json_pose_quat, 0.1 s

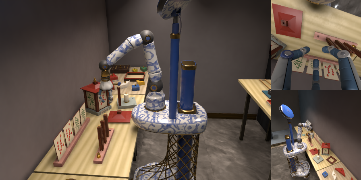R 386 97 260, 0 -1 -100, 25 97 -1, 40, tips 0 -28 146, 24 14 146, -24 14 147. Base. Camera 6 1474 920, 12 -91 -39, -99 -12 -3
{"arm": {"position": [0.386, 0.097, 0.260], "rotation": [0.002, 0.128, 0.992, -0.006], "gripper": 0.040, "thumb": [0.000, -0.028, 0.146], "index": [0.024, 0.014, 0.146], "middle": [-0.024, 0.014, 0.147]}, "base": [0.000, 0.000, 0.000]}

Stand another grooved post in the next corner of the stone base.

{"arm": {"position": [0.386, 0.149, 0.256], "rotation": [0.002, 0.054, 0.999, 0.000], "index": [0.025, 0.014, 0.146], "middle": [-0.023, 0.013, 0.147]}}
